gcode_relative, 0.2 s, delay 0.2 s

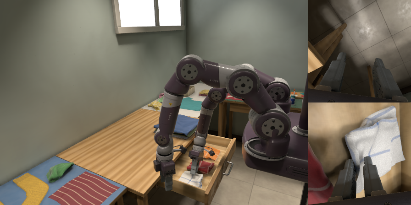R 413 -34 710, 0 53 -85, 0 85 53, 18. L 398 297 888, 0 0 -100, -76 64 0, 46. Base. Camera 28 893 1485, 53 -79 -32, -84 -54 -7

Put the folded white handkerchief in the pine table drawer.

T1 G91 G1 X-0.7 Y-9.2 Z7.9 A-0.7 B-0.1 C-0.1 S17.5
